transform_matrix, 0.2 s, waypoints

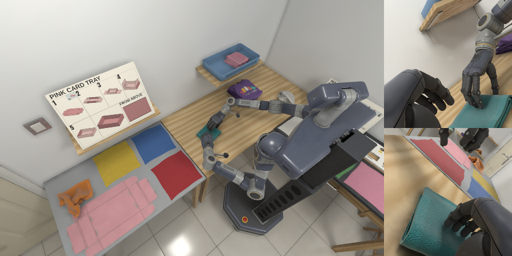R 531 120 26, -1 29 -96, -17 94 29, 58, tips 15 11 124, 21 83 125, 4 85 125, -13 83 122, -27 83 111. L 422 253 123, 43 -41 -81, -74 36 -57, 35, tips 15 -22 124, 21 -72 126, 4 -72 125, -13 -72 122, -28 -75 109. Base. Camera -77 751 1225, 48 -33 -81, -55 -84 2
right matrix: -0.985 -0.170 -0.009 0.531 -0.165 0.942 0.294 0.120 -0.041 0.291 -0.956 0.026; gripper: 0.058; thumb: 0.015 0.011 0.124; index: 0.021 0.083 0.125; middle: 0.004 0.085 0.125; ring: -0.013 0.083 0.122; little: -0.027 0.083 0.111
left matrix: -0.523 -0.735 0.431 0.422 -0.840 0.361 -0.405 0.253 0.143 -0.574 -0.806 0.123; gripper: 0.035; thumb: 0.015 -0.022 0.124; index: 0.021 -0.072 0.126; middle: 0.004 -0.072 0.125; ring: -0.013 -0.072 0.122; little: -0.028 -0.075 0.109
base: 0.000 0.000 0.000

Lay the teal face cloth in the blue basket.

right matrix: -0.986 -0.167 -0.018 0.530 -0.163 0.933 0.321 0.123 -0.037 0.320 -0.947 0.024; gripper: 0.040; thumb: 0.016 0.026 0.123; index: 0.021 0.075 0.125; middle: 0.004 0.079 0.124; ring: -0.013 0.077 0.122; little: -0.027 0.080 0.109
left matrix: -0.523 -0.735 0.431 0.422 -0.840 0.361 -0.405 0.253 0.142 -0.574 -0.807 0.123; index: 0.021 -0.071 0.125; middle: 0.004 -0.071 0.125; little: -0.028 -0.074 0.109
base: 0.000 0.000 0.001
